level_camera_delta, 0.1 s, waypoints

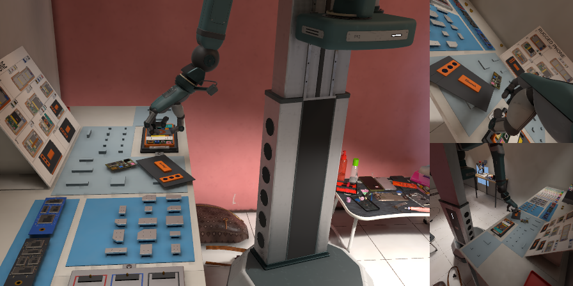R -123 457 1168, -2 100 3, -93 -1 -36, 16, tips 17 25 106, 17 69 107, 7 43 74. Base. Camera 527, 1 38 93, 100 -3 0

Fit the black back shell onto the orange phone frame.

R503507427500493501499t500501500i500500500m499500500 B500500500
